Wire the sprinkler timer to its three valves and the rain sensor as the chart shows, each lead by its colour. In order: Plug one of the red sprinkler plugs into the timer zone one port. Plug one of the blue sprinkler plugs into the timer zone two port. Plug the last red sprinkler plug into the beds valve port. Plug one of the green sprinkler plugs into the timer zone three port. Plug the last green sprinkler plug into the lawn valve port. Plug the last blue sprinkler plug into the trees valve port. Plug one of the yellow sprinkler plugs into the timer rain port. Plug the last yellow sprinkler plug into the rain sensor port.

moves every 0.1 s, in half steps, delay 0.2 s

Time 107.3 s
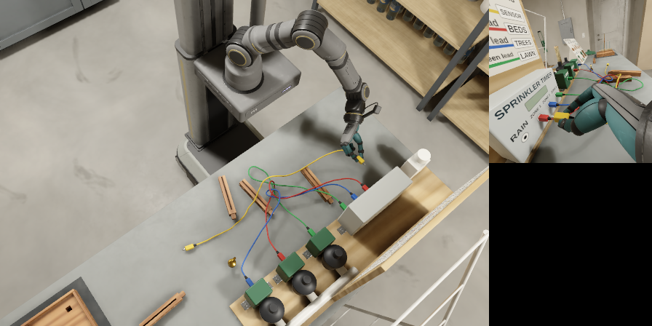C564 R609812405548554431418500443004t512526604i514547606m506538553e558729462

R538540463
R526526468502496501500
R515514477
R508506486
R502502494500498500500
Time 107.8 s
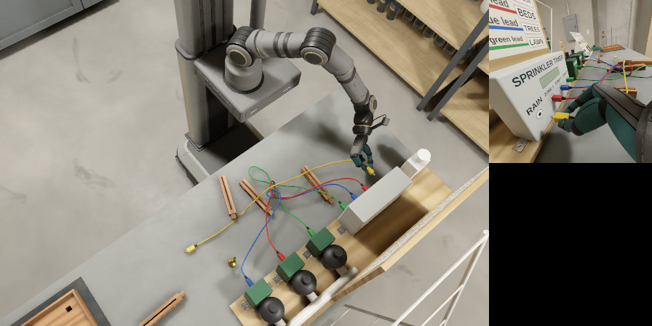C564 R618821400549555432419500441004t512526604i514547606m506538553e564740459

hold
R498498499
hold
hold
hold
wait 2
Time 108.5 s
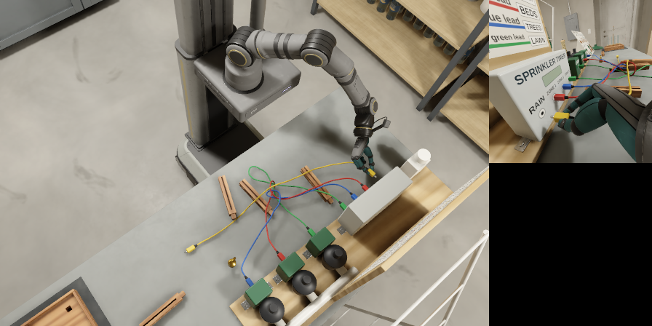C564 R618821399550555433420500440004t512526604i514547606m506538553e564740459

hold
Rt503514495
hold
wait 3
R505498489500502500500
R510500478502504501500
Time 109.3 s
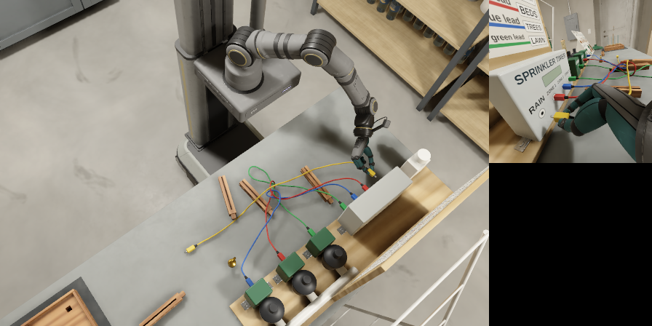C564 R618821399550555433420500440004t513526604i514547606m506538553e564740459

R513500470502506501500
R512500474502506501500
R507500481
R506498487
R507498491
